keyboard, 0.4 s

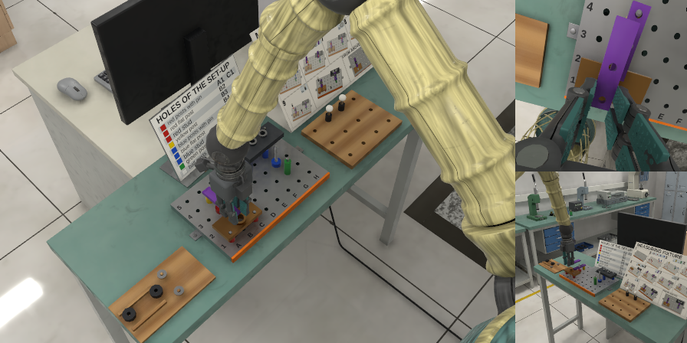R -82 1098 741, 0 100 0, 70 1 71, 23. Camera 1212, -2 79 61, 100 3 0

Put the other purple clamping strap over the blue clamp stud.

> d54 r17 w70 x23
